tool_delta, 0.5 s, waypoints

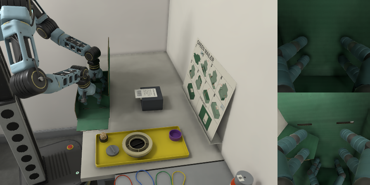R -252 778 1016, 11 94 32, -99 11 4, 52, tips 18 -34 131, 19 34 131, -19 34 131, -19 -34 131. L -254 818 1185, 0 100 0, -100 0 -8, 52, tips 19 34 131, 19 -34 131, -19 -34 131, -19 34 131. Base. Camera 1615, -1 59 81, 100 1 0

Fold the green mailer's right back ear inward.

R465473511500500500501t500500500i500500500m500500500r500502500 L499501508500500500504t500503500i500499500m500497501r500498501 B500500500
